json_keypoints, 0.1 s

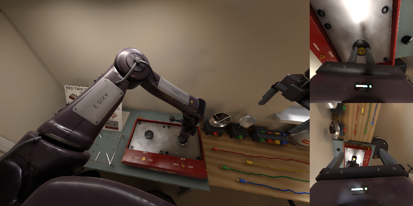R 489 -273 417, 0 0 -100, -90 -44 0, 110. L 476 -20 101, 0 0 -100, 99 -11 0, 23. Base. Camera 132 27 693, 66 26 -70, 36 -93 0
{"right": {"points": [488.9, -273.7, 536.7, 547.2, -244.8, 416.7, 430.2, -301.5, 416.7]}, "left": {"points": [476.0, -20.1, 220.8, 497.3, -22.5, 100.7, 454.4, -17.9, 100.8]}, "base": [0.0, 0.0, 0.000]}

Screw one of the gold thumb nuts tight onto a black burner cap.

{"right": {"points": [489.2, -273.3, 536.4, 547.3, -244.5, 416.4, 430.4, -301.2, 416.5]}, "left": {"points": [476.8, -19.4, 221.2, 489.8, -28.6, 101.2, 463.2, -9.9, 101.3]}, "base": [0.0, 0.1, 0.000]}
